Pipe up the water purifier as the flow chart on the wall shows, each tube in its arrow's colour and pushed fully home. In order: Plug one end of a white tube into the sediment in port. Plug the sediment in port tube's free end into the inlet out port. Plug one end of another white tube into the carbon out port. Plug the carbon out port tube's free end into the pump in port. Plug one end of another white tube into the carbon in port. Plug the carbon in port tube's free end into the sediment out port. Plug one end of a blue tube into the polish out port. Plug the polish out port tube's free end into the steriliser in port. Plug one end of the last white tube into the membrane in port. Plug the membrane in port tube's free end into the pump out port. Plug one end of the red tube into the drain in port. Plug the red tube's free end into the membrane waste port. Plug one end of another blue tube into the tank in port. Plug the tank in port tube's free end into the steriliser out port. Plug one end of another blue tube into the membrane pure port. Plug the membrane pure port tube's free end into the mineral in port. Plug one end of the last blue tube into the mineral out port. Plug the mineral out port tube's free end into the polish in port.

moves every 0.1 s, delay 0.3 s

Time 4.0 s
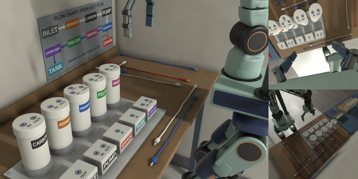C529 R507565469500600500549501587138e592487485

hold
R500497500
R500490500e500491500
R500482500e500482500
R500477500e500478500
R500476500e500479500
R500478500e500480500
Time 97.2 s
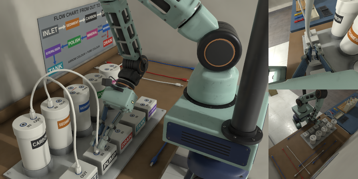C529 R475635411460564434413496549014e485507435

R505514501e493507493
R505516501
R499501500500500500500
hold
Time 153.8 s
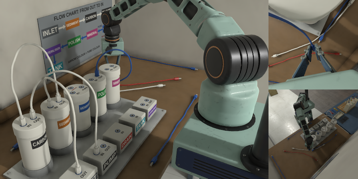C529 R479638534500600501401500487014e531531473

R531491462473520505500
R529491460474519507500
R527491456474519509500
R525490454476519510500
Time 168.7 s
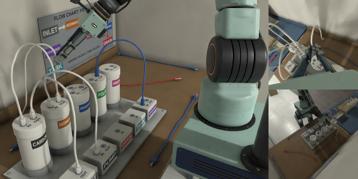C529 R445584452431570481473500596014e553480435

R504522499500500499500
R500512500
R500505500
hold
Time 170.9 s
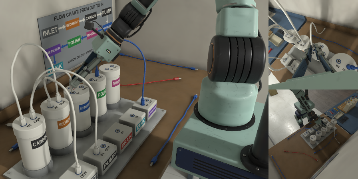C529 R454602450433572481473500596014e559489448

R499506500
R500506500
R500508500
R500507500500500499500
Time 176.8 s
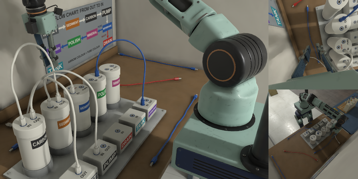C529 R422598481505600508587500451026e502521450

R471521489494531512500
R471521488495529513500e512498511
R472522486497528513500e512496510
R473524486498528512500
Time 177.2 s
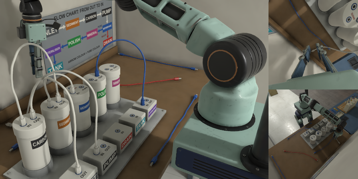C529 R409607478491599493554499416026e497532451

R474525484499527512500
R476525484501526511500
R479527485502524509500
R480529486502523508500
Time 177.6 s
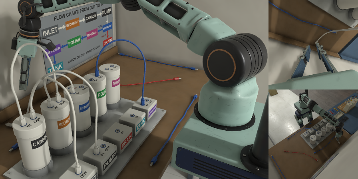C529 R397617472471596495514500401026e500531454

R483530488502521506500
R486530490502519504500
R491531492502517502500
R495529496501514500500
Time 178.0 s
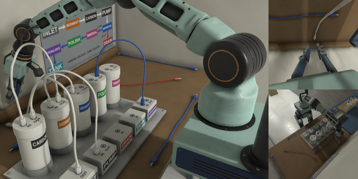C529 R387629466459591509477500403026e494530447

R498526498500509500500
R499522500
R500515500
R500506500
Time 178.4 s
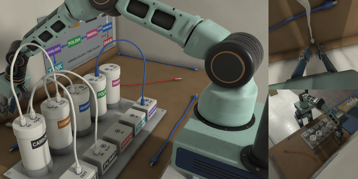C529 R383642462460589521454500411026e485535437

R500501500
R500500500
hold
hold
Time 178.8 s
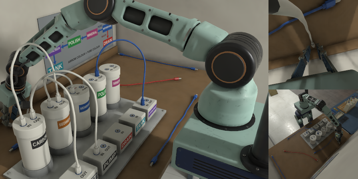C529 R382649462461589522451500413026e483539435

R499505500500501498496
R499510500499502497500
R499511499
R500509500
R500507500
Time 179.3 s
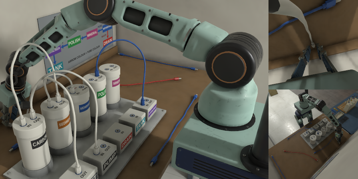C529 R382649462462590522450500413024e482541435

R500507501
R500504501
hold
hold
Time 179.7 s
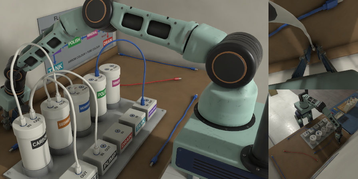C529 R382654462463591522449500414022e481545435

R501503500500501500478
hold
hold
hold
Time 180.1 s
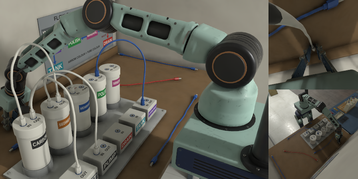C529 R382654462463590521449500414022e481545435

hold
hold
hold
hold
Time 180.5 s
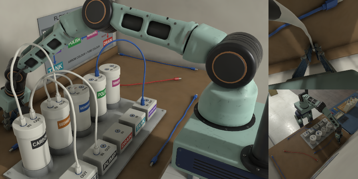C529 R382654462463590522449499414015e481545435

R502493502501499500500
R503483503502497502500e504479499
R504474505503493506500
R507471505505490510500
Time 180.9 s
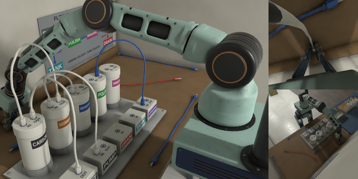C529 R382654462463590522449500414014e481545435

R511467506505486512500
R514461504504483513500
R517456504503480514500
R520455502502478514500
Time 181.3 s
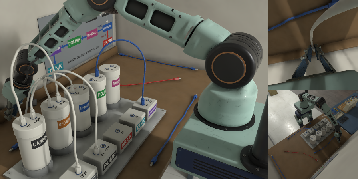C529 R384643464450584522460500409014e485532435

R517462499501481511500
R513468499500484508500e547494545
R510471499500486507500e540498536
R513468500499485507500e530490516
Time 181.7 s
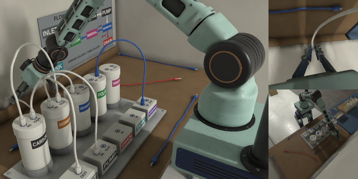C529 R391627465432573511484500401014e498514440

R517465497498482507500e518481498
R521459496499479506500e514477490
R523454495499477505500e514479490
R525451494499476502500
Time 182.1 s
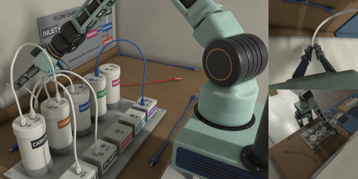C529 R398611465423564492510500401014e514510453

R525450493499476501500
R525449491500475499500
R525451490502475498500
R526453488504475496500
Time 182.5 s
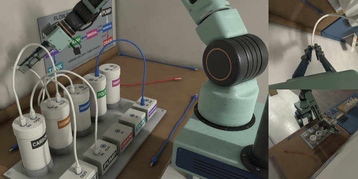C529 R408594462426559469539500408014e520501449

R527455487505474495500
R528457487506472495500
R529461487508471495500
R531466487510470495500
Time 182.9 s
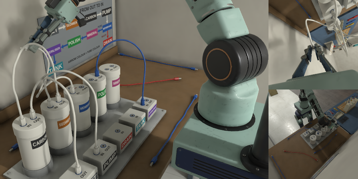C529 R422571457447565445572501431014e523496445

R531471487512469496500
R531478488512467497500
R531484489511466498500
R531490491510466500500
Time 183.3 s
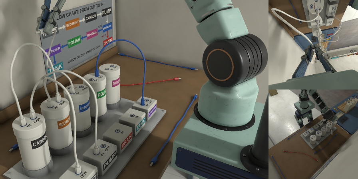C529 R434557452474575439592501462014e520495441

R530496494509466502500
R528502496508465503500
R524506498506469502500
R513504499503482501500
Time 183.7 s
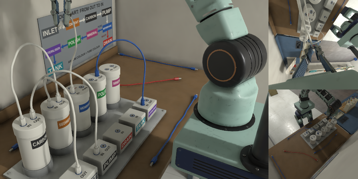C529 R450550447507586449599500515014e518492436

R504502500
R500500500500499500500
R499500500
hold
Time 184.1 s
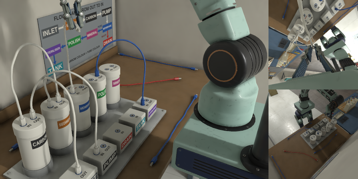C529 R459552446521590461588500548014e520488431

hold
R510507501502486501500
R521515501503472503500
R524520501503467503500e513489492
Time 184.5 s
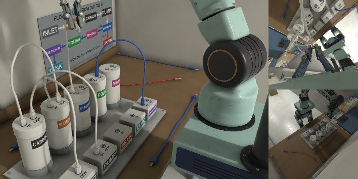C529 R458552446521590461587500549014e520488431

R523524503504466503500e514489492
R519527504503467504500
R517530503503466505500
R514532503503467506500
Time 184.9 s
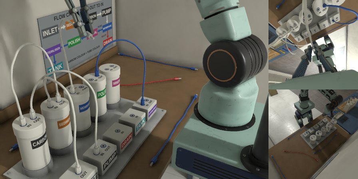C529 R466558447530592473567501575014e523485429

R512534502502467508500
R510535501501468510500
R508535499500469512500
R506535498498470514500
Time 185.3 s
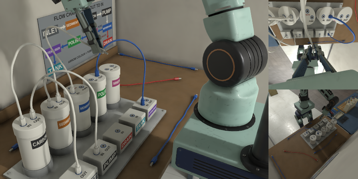C529 R473573449531595495516499599014e529481424

R504533497497473515500
R502531496495475515500
R501528494493477515500
R501525494492480515500
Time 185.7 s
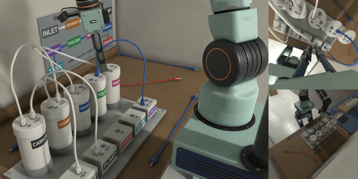C529 R477588448513599505471499596014e538476419

R500522494491482514500
R500521492489482514500
R499522491488482514500
R499522489486483514500
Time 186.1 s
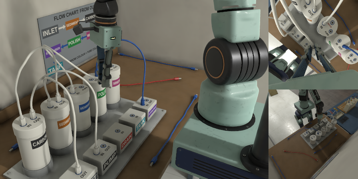C529 R478601446491599496442498581014e544475420

R499523485484482514500
R499524481482481515500
R500525476479481515500
R501523472480483512500
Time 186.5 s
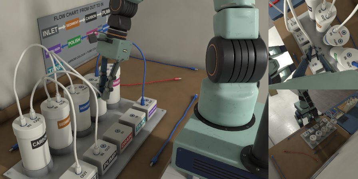C529 R477609442477594476425499566014e551481436

R502521468481485510500
R503517467485489507500
R504514470488493504500
R504514481494496502500
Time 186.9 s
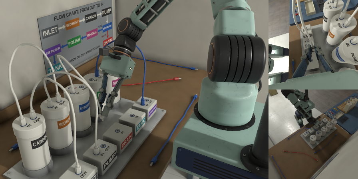C529 R477620431470574440409498542014e560504464

R502516493498498501500
R500512499
R500506500
hold
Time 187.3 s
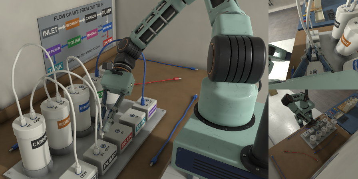C529 R479627420473562427406497533014e560521474

hold
hold
hold
hold
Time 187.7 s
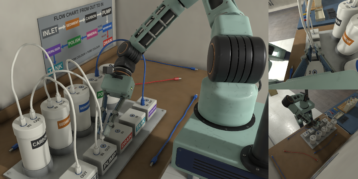C529 R479630420473562427406497533014e559524475

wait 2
R500501500
R500502499
R501504498499500501500
R501504498
R501504498
R501504498500500501500
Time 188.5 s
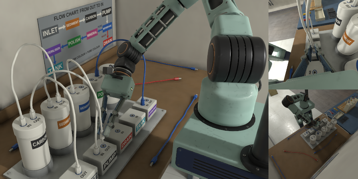C529 R479630420473562427406497533014e559524475

R501505498
R501505500
R500506500
R500506500
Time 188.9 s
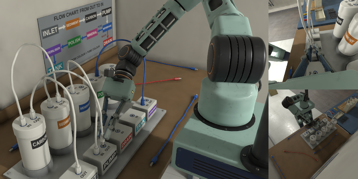C529 R479632419472561426406496533014e560527476

R500506500
R500507500
R500506500
R500508500
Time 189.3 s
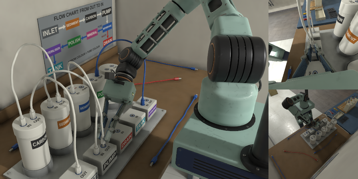C529 R480634419472561426406496533014e560529477

R500508499501500499500
R500509499502500499500
R500511500
R501512500502500498500
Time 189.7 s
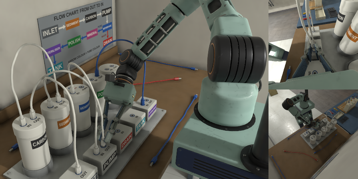C529 R480636419472561426406496533014e560530478

R501514500
R501516500503500498500
R502515500503500498500
R502517500
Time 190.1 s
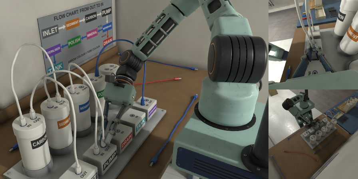C529 R480637419472561426406496533014e559531478

R499501500500500500500
hold
hold
R499500500
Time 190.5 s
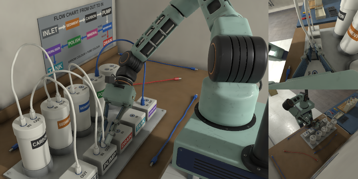C529 R480637419472561426406496533014e559532478

hold
hold
R500500500
R501499500
hold
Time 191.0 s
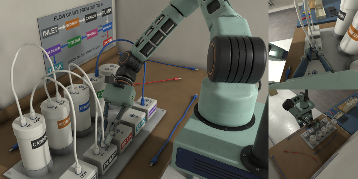C529 R480637419472561426405497532014e559531478

hold
R500500500
hold
hold
hold
R500500500500500500512
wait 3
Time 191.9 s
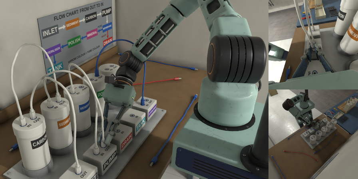C529 R480637419472561426406497533014e559531478

R501497503
R504489509
R506480516501502500500
R508473522502506499500
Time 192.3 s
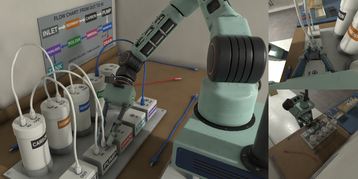C529 R480637419472561426405497533026e559531478

R508468528504512498500
R505464535506518496500
R501462539508523494500
R496466538509525493500
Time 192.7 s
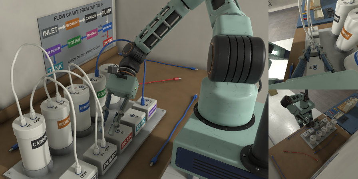C529 R482630426470563428407497537026e565524475

R491470536509527491500
R486474533508529490500
R484478528508529489500
R483481525507528488500
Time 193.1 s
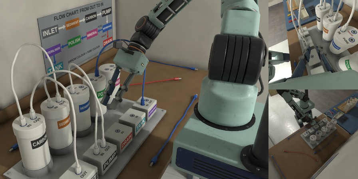C529 R483614441455573449423497564026e575502460

R483485519505525488500
R483488517503524489500
R484490514502522489500
R485491513501521490500
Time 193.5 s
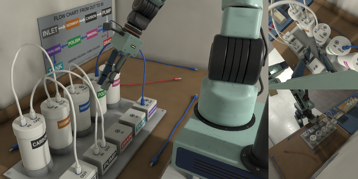C529 R476604454453586479456498590026e565483440

R485492512501521491500
R486493511500520490500
R486494511499520490500
R484494511499522490500
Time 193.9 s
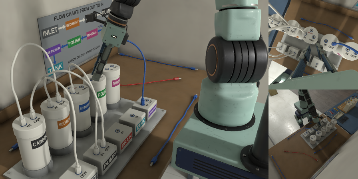C529 R469599460463593496488500599026e550477426

R484495512498524490500
R483495513496526489500
R482496514495528489500
R481497515494529489500
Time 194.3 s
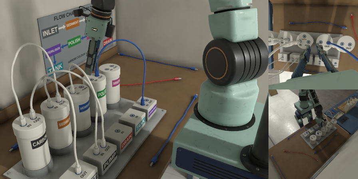C529 R464596465475597503515500599026e539477424

R481498516493531490500
R482500518492532491500
R486501516492527493500
R493501509496514497500
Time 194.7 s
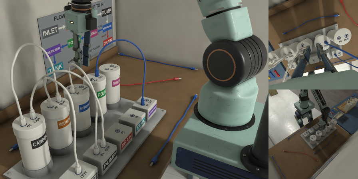C529 R455593471495600502556501583026e525484429

hold
hold
hold
R494502510496513498500
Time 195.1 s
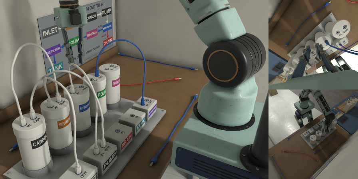C529 R449593477504600492582501557026e514495436

R488504518491527496500
R486507524489533496500
R488508525489533497500
R491510527489533499500
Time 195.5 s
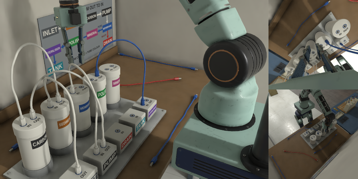C529 R449593478504599490586501550026e513497437

R492514530489533500500
R494516533490534501500
R495517534491534502500
R497519536492533504500
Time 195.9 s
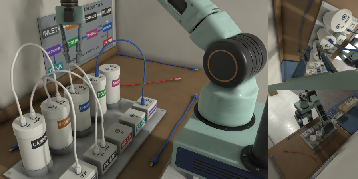C529 R444595487501597474599501510026e506514450

R498523539493533505500
R499525541494532505500
R500527542495531505500
R502529545496531505500
